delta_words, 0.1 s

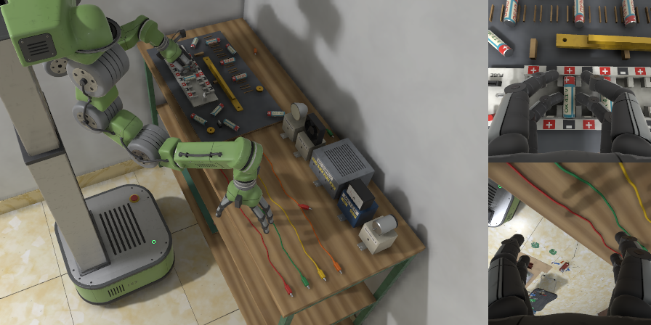R 70 1114 681, 6 99 -10, 92 -9 -38, 126, tips 18 -74 147, 18 74 147, -18 74 147, -18 -74 147. L -150 1159 1397, 54 80 27, 45 0 -89, 30, tips 18 23 147, 18 -23 146, -18 -17 144, -18 18 144. Base. Camera 1206, 5 78 62, 100 -6 0

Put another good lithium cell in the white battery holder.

R right 0 tipaway 0 L right 1 up 2 open 1t500500500i500500500m500495502r500504501 B500500500
